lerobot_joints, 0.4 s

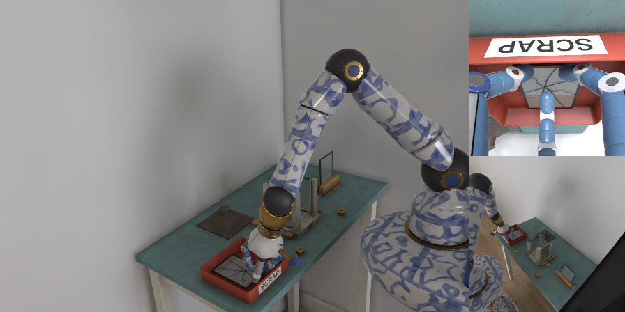R joints -28 38 21 119 -68 28 48, 420 283 35, 32 -1 -95, 51 85 16, 31, tips 0 -25 146, 20 11 145, -20 12 146. Torso joints 538. Base. Camera -168 1001 773, 61 -69 -40, -77 -64 -7
{"j1.pos": -27.9, "j2.pos": 38.0, "j3.pos": 21.1, "j4.pos": 118.6, "j5.pos": -68.0, "j6.pos": 28.1, "j7.pos": 47.7, "grip.pos": 22, "thumb_x.pos": 0.0, "thumb_y.pos": -24.6, "thumb_z.pos": 145.6, "index_x.pos": 20.0, "index_y.pos": 11.3, "index_z.pos": 145.4, "middle_x.pos": -20.0, "middle_y.pos": 11.7, "middle_z.pos": 146.0, "t1.pos": 538.2, "forward.pos": 0.0, "left.pos": 0.0, "turn_left.pos": 0.0}

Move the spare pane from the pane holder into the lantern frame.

{"j1.pos": -14.7, "j2.pos": 39.6, "j3.pos": 33.8, "j4.pos": 113.0, "j5.pos": -49.4, "j6.pos": 36.1, "j7.pos": 24.7, "grip.pos": 25, "thumb_x.pos": 0.0, "thumb_y.pos": -25.8, "thumb_z.pos": 146.4, "index_x.pos": 22.6, "index_y.pos": 13.0, "index_z.pos": 146.5, "middle_x.pos": -22.1, "middle_y.pos": 12.8, "middle_z.pos": 146.1, "t1.pos": 538.3, "forward.pos": 0.0, "left.pos": 0.1, "turn_left.pos": 0.0}
